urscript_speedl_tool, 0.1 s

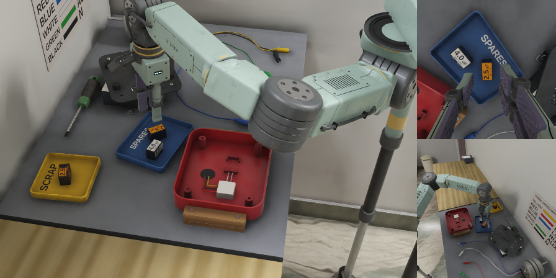R -120 789 946, -3 100 0, -45 -1 89, 36. Base. Camera 886, 0 68 73, 100 0 0

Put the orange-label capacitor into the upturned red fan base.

speedl(in_tool([-0.050, 0.001, 0.015, -0.03, -0.06, -0.07]), a=5)
rq_move(183)
set_base([0.000, 0.000, 0.00])
